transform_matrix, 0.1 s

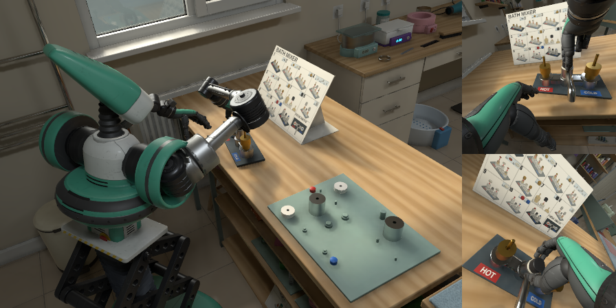R 601 -100 108, 0 1 -100, 74 -67 0, 34, tips 16 22 125, 24 71 125, 7 72 126, -10 41 59, -22 41 53. L 529 54 73, -6 -46 -89, -97 23 -5, 96, tips 15 12 123, 21 -106 124, 4 -106 125, -13 -107 122, -28 -104 102. Base. Camera -527 -834 927, 67 47 -58, 51 -85 -10
right matrix: 0.669 0.743 0.000 0.601 0.743 -0.669 0.006 -0.100 0.004 -0.004 -1.000 0.108; gripper: 0.034; thumb: 0.016 0.022 0.125; index: 0.024 0.071 0.125; middle: 0.007 0.072 0.126; ring: -0.010 0.041 0.059; little: -0.022 0.041 0.053
left matrix: -0.228 -0.972 -0.060 0.529 -0.859 0.229 -0.458 0.054 0.459 -0.052 -0.887 0.073; gripper: 0.096; thumb: 0.015 0.012 0.123; index: 0.021 -0.106 0.124; middle: 0.004 -0.106 0.125; ring: -0.013 -0.107 0.122; little: -0.028 -0.104 0.102
base: 0.000 0.000 0.000

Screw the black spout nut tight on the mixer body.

right matrix: 0.250 0.968 -0.005 0.600 0.968 -0.250 0.017 -0.101 0.015 -0.009 -1.000 0.108; index: 0.023 0.071 0.125; middle: 0.007 0.071 0.126; ring: -0.010 0.040 0.063; little: -0.022 0.041 0.055
left matrix: -0.227 -0.972 -0.060 0.529 -0.859 0.229 -0.457 0.054 0.458 -0.052 -0.887 0.073
